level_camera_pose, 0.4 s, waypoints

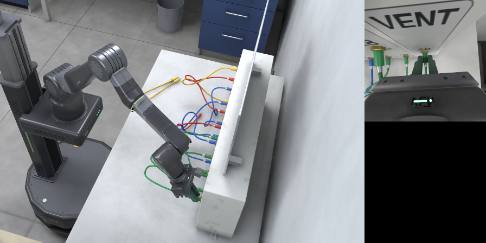R 124 1245 707, 50 85 -14, -26 0 -97, 14. Base. Camera 2190, 5 76 65, 100 -6 0
R531811427550585486474500403014 B500500500

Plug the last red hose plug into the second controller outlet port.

R530810427550585487474500403026
